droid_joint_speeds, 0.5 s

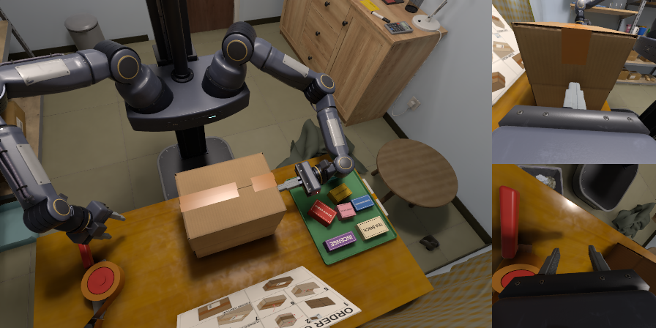R joints 55 57 46 85 -45 62 -30, 474 -340 100, -7 34 -94, -54 78 32, 56. L joints 60 94 76 64 -28 81 -101, 525 200 131, -4 -98 -21, -100 4 0, 0. Torso joints 564. Base. Camera 838 -96 918, -47 23 -85, 34 94 7

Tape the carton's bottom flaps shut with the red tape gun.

[-0.18, -0.12, -0.22, -0.26, -0.19, 0.03, 0.50, 0.49, 0.00, 0.00, 0.00, 0.00, 0.00, 0.00, 0.00, 1.00, 0.000, 0.000, 0.000, 0.000]
